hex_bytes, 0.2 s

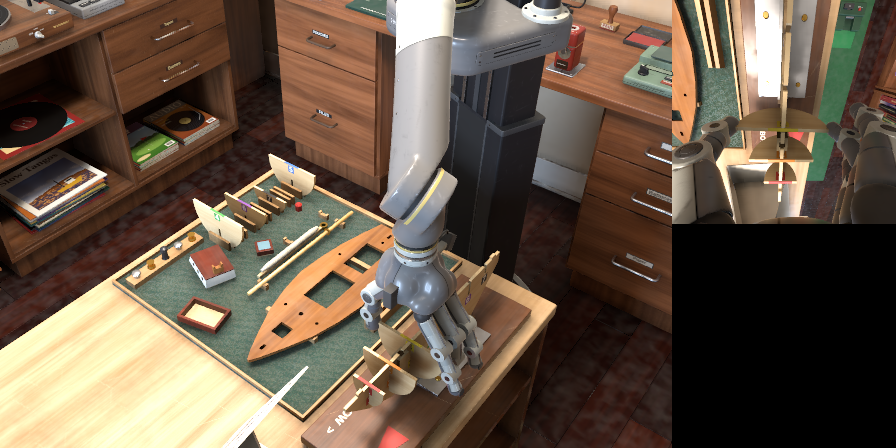R 96 848 728, 1 100 -3, 76 -3 -64, 119, tips 0 -74 176, 30 94 176, 0 69 178, -30 99 175. Base. Camera 1806, -2 64 76, 100 2 0

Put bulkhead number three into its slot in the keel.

7FF8017FA8008008004EA8007AD7F68008008008008837F6800800800800800800
